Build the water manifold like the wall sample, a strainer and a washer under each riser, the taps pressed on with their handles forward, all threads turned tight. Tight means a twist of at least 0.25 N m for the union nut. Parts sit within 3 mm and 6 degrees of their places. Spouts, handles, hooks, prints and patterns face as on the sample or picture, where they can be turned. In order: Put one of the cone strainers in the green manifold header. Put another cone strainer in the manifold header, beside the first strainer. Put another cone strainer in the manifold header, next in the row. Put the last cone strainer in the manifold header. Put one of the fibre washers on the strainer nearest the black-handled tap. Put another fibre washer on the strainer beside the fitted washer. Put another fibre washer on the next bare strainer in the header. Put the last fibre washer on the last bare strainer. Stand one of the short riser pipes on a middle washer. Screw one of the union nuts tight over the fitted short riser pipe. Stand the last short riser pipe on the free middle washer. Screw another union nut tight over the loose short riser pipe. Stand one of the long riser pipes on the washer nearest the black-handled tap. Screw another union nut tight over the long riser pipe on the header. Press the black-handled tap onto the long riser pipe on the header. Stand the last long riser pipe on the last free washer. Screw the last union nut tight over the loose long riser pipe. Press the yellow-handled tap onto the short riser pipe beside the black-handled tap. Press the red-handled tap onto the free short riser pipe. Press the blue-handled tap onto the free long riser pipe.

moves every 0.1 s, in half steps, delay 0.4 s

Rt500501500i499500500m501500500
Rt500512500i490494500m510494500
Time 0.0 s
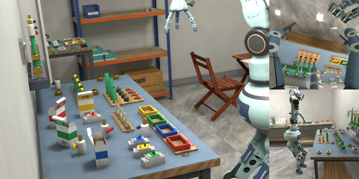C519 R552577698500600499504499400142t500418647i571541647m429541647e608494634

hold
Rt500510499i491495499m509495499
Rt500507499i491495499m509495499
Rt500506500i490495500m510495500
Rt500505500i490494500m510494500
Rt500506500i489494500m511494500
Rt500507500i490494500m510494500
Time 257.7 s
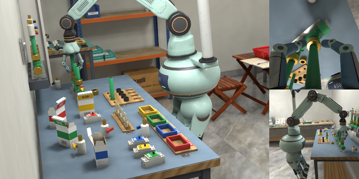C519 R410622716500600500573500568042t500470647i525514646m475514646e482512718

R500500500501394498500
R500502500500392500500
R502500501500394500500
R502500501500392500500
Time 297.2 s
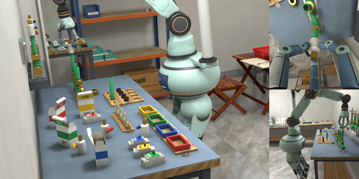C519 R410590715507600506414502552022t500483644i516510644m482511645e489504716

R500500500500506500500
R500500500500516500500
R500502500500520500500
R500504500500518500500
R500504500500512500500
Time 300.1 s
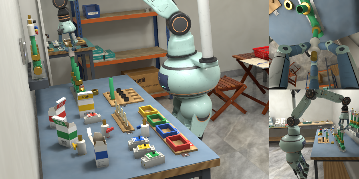C519 R410594715507600505423502564022t500483644i516511644m482511645e488506717

R498540499
R498542499t500536473i458474457m545474455
R498540499
R498530499
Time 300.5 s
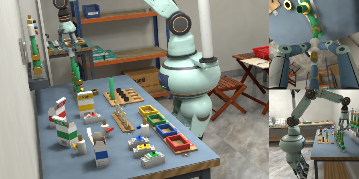C519 R410595715506600505423502564022t500483644i515511644m482511645e488506717

R498518499
R500506500
R500498500
R501496498
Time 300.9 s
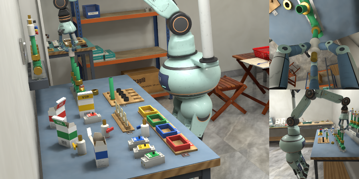C519 R410595715506600505423501564022t500483643i515511644m482511644e488506717

hold
hold
hold
hold
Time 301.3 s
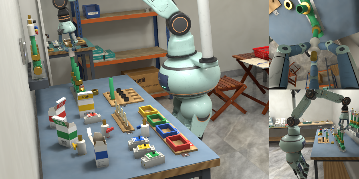C519 R410595715507600505423502564022t500483644i515510644m482511645e488506717

R500500500
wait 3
Rt500525485i470482477m532481477
R501498498t500505498i494496498m507496498
Rt500498500i501501500m499501500
Rt500497500i502501500m498501500
Rt500495500i505502500m496502500
Rt500492501i507503501m496503500
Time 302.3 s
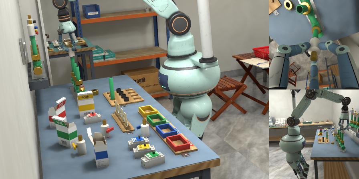C519 R410595715507600505423502564023t500482644i516510644m482510645e488506717

R500500500m495503500
Rt500496501m498501500
Rt500498501
Ri501500501
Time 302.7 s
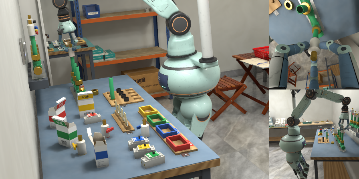C519 R410594715507600505423502564030t500478645i519512645m478513646e488506717

R500496500m500500501
R500484500499500502500
R500464500
R502442499
R512438489498494501500
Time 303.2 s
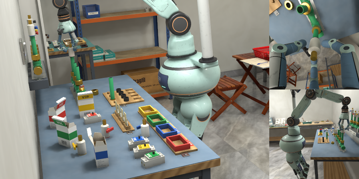C519 R410594715507600505423503564042t500471646i525515646m475515646e488506717

R531454468498480501500
R547482450498470499500
R553508443498466499500
R554526441496464499500
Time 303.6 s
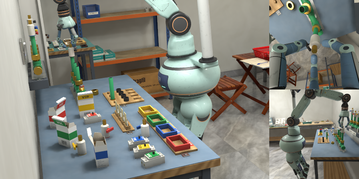C519 R410587715506600505423502564043t500471646i525515647m474515647e490504717

R554532439496464501500
R556534440498464501500
R556534442498466499500
R554534441496466499500
